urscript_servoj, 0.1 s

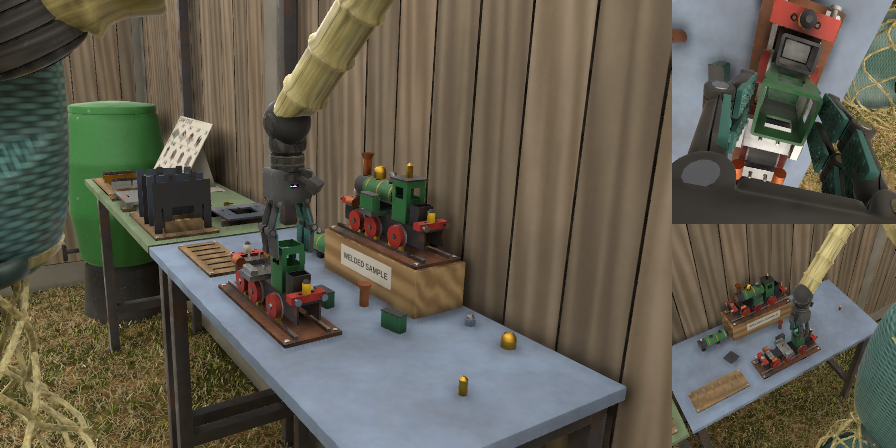R joints 118 27 36 125 -90 -44 13, 563 -109 156, 0 0 -100, -96 28 0, 60. Torso joints 793. Base. Camera -166 -903 484, 71 65 -26, 68 -73 2
servoj([2.0551, 0.4657, 0.6295, 2.1826, -1.5755, -0.7651, 0.2258])
rq_move(119)
set_torso([0.793])
set_base([0.000, 0.000, 0.0000])

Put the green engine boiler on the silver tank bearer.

servoj([2.0646, 0.4769, 0.6396, 2.1896, -1.5642, -0.7790, 0.2167])
set_base([0.000, 0.000, -0.0001])
